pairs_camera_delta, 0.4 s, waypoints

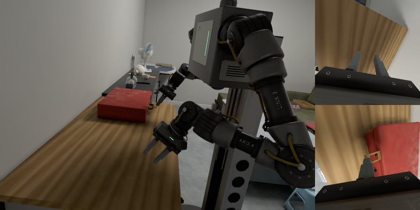R 4 -7 1358, -61 79 12, -79 -59 -15, 0. L -22 178 744, -65 71 27, -75 -64 -15, 40. Base. Camera 520, 10 -95 -31

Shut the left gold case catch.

R: position x=+0 y=+9 z=+2 rotation rx=+1.2 ry=+0.4 rz=+2.0 | L: position x=+0 y=+0 z=+0 | base forward=+0 left=+0 turn_left=+0.0
